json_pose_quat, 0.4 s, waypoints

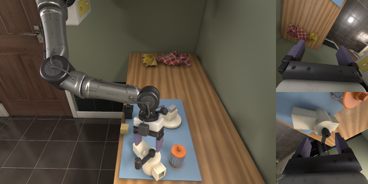R 443 -681 146, 2 -35 -94, 88 -44 18, 72. L 495 1 560, -2 -15 -99, -96 -28 7, 94. Camera 412 -1063 679, -1 79 -61, 100 2 0
{"right": {"position": [0.443, -0.681, 0.146], "rotation": [0.156, 0.845, 0.504, -0.083], "gripper": 0.072}, "left": {"position": [0.495, 0.001, 0.560], "rotation": [0.069, 0.798, -0.597, 0.037], "gripper": 0.094}}

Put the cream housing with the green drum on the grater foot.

{"right": {"position": [0.436, -0.673, 0.145], "rotation": [0.169, 0.616, 0.751, -0.166]}, "left": {"position": [0.495, 0.001, 0.559]}}
